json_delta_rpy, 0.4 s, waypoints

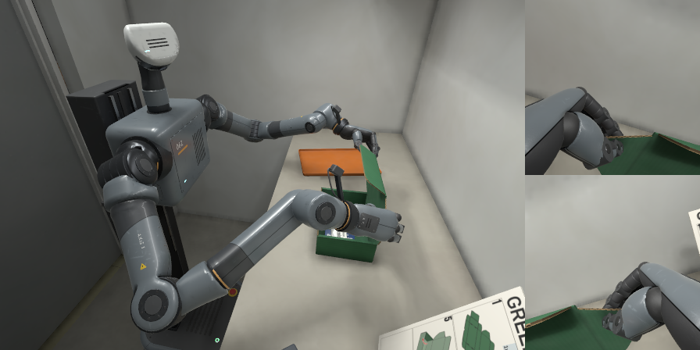R 673 -135 1047, 35 75 -57, 91 -40 3, 0, tips 16 39 123, 24 52 124, 6 56 125, -14 61 120. L 682 183 1048, 30 -77 -57, -94 -35 -2, 0, tips 17 -37 123, 24 -51 124, 6 -54 125, -14 -60 120. Base. Camera 493 -674 1483, -18 83 -53, 98 20 -3

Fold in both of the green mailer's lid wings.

{"right": {"position": {"x": -0.1, "y": -0.6, "z": 0.2}, "rotation": {"roll": 0.0, "pitch": 0.0, "yaw": -0.1}, "thumb": {"thumb_x": 2.2, "thumb_y": 16.1, "thumb_z": -5.9}, "index": {"index_x": -1.0, "index_y": -7.1, "index_z": -3.0}, "middle": {"middle_x": 0.0, "middle_y": -4.7, "middle_z": -1.8}, "ring": {"ring_x": 0.0, "ring_y": -1.5, "ring_z": -0.2}}, "left": {"position": {"x": 0.2, "y": 0.0, "z": 0.8}, "rotation": {"roll": -0.1, "pitch": 0.0, "yaw": 0.0}, "thumb": {"thumb_x": 2.0, "thumb_y": -13.8, "thumb_z": -4.9}, "index": {"index_x": -0.9, "index_y": 6.0, "index_z": -2.6}, "middle": {"middle_x": 0.0, "middle_y": 5.7, "middle_z": -2.8}, "ring": {"ring_x": -0.2, "ring_y": -0.2, "ring_z": 0.1}}, "base": {"forward": 0.1, "left": 0.0, "turn_left": 0.0}}
